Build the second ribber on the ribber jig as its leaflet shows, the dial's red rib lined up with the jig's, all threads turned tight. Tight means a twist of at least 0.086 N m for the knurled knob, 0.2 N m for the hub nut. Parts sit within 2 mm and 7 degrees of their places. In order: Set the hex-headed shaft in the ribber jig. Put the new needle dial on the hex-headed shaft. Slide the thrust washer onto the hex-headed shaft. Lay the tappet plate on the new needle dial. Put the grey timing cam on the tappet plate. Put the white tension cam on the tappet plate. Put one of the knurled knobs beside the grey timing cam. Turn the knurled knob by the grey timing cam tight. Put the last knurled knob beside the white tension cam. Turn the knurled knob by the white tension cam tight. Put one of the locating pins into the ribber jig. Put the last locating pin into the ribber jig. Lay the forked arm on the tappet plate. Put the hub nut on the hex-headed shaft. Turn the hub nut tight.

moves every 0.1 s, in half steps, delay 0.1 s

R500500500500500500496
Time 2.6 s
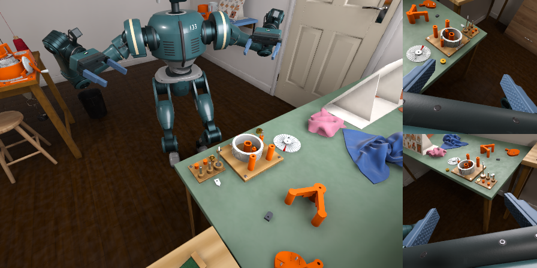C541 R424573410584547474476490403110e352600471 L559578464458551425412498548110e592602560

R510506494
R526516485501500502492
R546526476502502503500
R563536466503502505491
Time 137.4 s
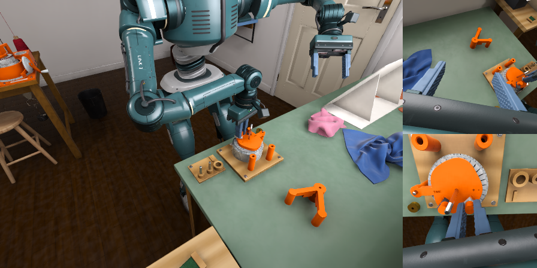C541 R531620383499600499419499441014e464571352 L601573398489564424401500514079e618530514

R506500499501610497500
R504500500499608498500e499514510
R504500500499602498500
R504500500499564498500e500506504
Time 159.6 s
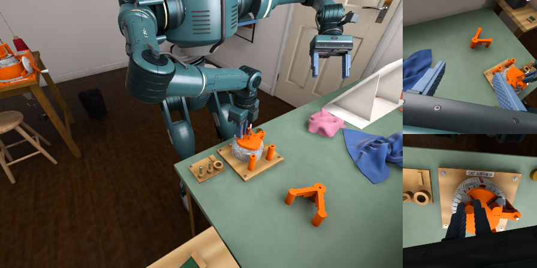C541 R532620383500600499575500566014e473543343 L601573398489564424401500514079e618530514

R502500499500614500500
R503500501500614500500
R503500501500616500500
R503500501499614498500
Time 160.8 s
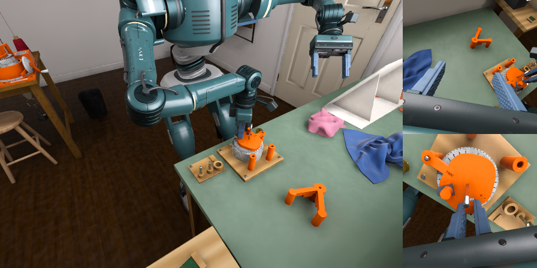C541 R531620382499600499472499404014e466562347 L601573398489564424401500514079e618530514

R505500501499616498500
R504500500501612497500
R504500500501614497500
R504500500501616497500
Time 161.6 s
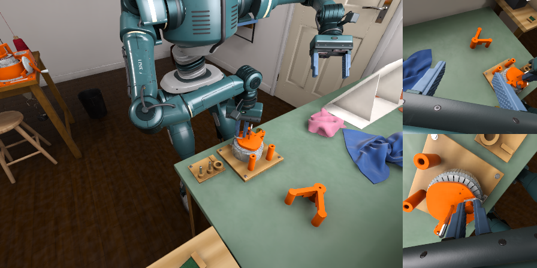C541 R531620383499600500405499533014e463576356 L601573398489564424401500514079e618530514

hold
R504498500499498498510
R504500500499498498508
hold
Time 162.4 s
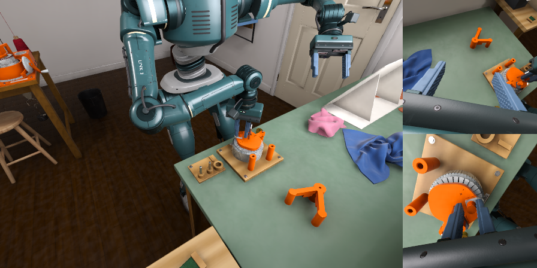C541 R532620383500600499407500537022e463577356 L601573398489564424401500514079e618530514

R500500500500396500500
R501500502500386500500
R501500502500384500500
R504500507502384499500
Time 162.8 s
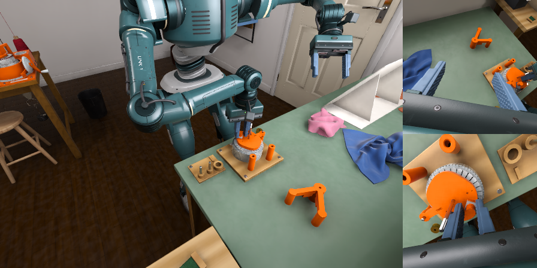C541 R531620382500600498405499470021e464570352 L601573398489564424401500514079e618530514

R501500502500386500500
R499500498500388500500
R499500498500386500500
R500500500500386500500
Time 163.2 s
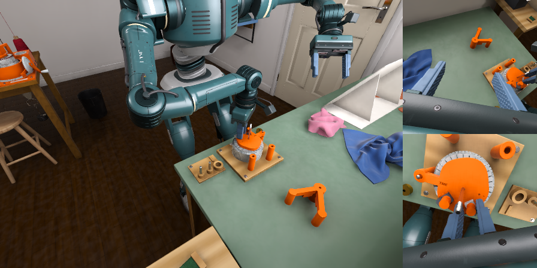C541 R532620383500600499452499412022e466563348 L601573398489564424401500514079e618530514

R500500500500386500500
R498500501500386500500
R498500501500386500500
R500500500500386500500
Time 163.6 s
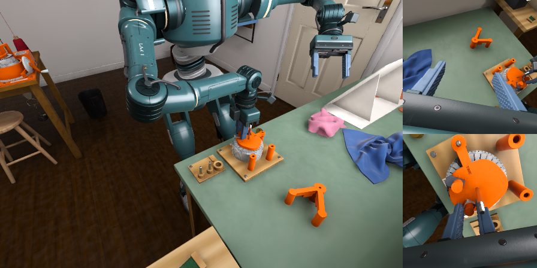C541 R532620382500600498544498410022e468557345 L601573398489564424401500514079e618530514

R500500500500386500500
R501500502500388500500
R502500508503384501500
R502498503500386500500
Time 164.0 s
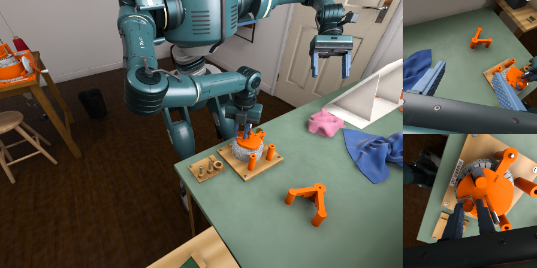C541 R531620382501600499597499474022e470550344 L601573398489564424401500514079e618530514

R500500500500388500500
R500500500500386500500
R500500500500384500500e514468496
R500500500500386500487
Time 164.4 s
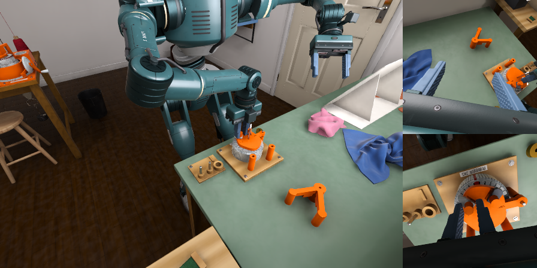C541 R532620383501600499583500556022e472545343 L601573398489564424401500514079e618530514

R500500500500416500500
R500500500501462502500
hold
hold
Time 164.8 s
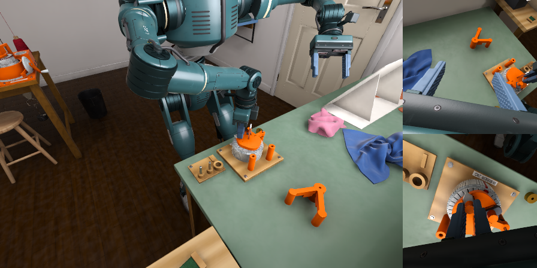C541 R532620383500600499537501593014e474540342 L601573398489564424401500514079e618531514

R500500500500530500495
R500500500500576500500
R500500500500606500500
R500500500500612500500
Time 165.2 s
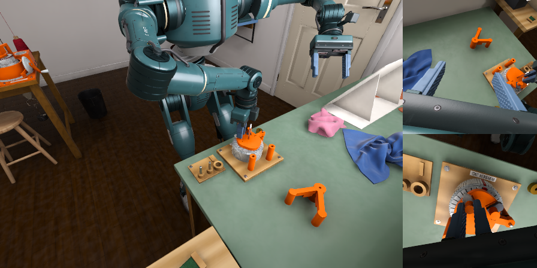C541 R532620383500600499551501586014e474542342 L601573398489564424401500514079e618531514

R500500500500612500500
R502500499500612500500
R503500501499616498500
R503500501499616498500
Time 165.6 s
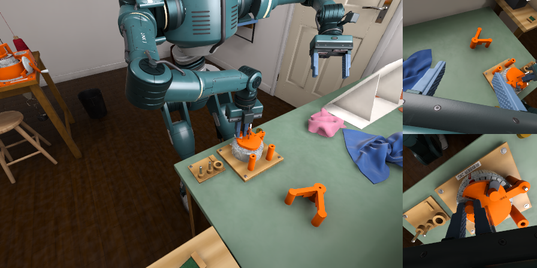C541 R531620382500600499600500509014e471548343 L601573398489564424401500514079e618531514

R503500501500614500500
R505500501500614500500
R505500501499614498500
R505500501501614497500
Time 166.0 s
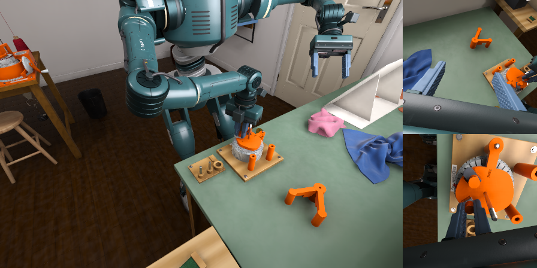C541 R531620382499600499579500438014e469554344 L601573398489564424401500514079e618530514

R505500501501614497500
R504500500499616498500
R505500501499614498500
R505498501499616498500e494526513
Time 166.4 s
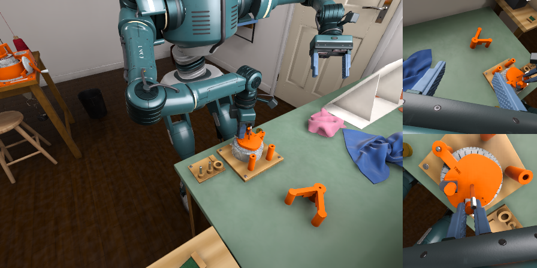C541 R531620382499600499505499400013e466561347 L601573398489564424401500514079e618531514

R505498501501614497500
R504500500501614497500
R504500500501616497500
R504498500499614498500
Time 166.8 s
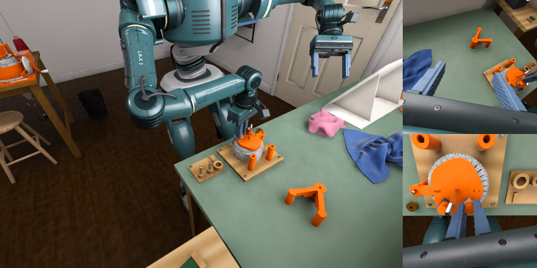C541 R531620383499600499420499440013e465567350 L601573398489564424401500514079e618530514

R504500500500614500500
R504500500499614498500
R500500500500458500500
hold
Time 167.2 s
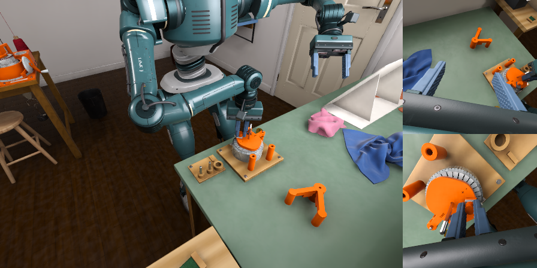C541 R531620383499600499402499520014e463575355 L601573398489564424401500514079e618530514

hold
hold
hold
R501500502500514500500
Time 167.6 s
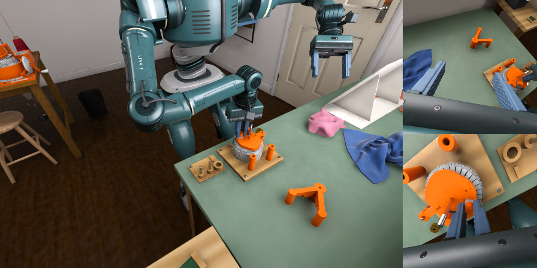C541 R531620383499600499402499480013e464571352 L601573398489564424401500514079e618530514

R501500502500528500500
R501498497499522498500
R501500497499510498500
hold
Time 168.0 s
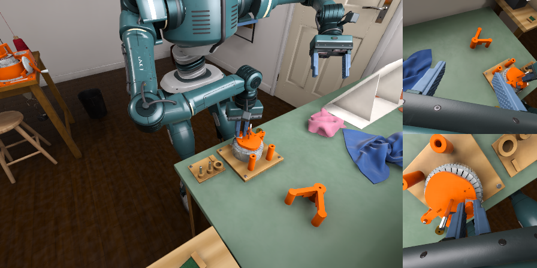C541 R531620383499600499400499492013e464572353 L601573398489564424401500514079e618530514

hold
R502498499500500500510
R502498499500500500508
R500500500
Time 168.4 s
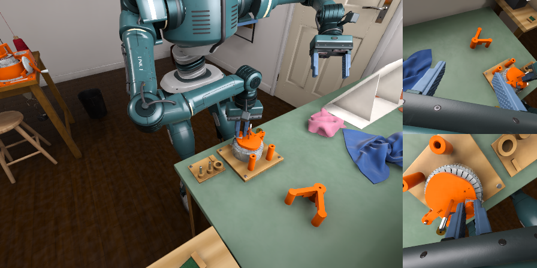C541 R531620383499600499400499493019e463572353 L601573398489564424401500514079e618530514

hold
hold
hold
hold
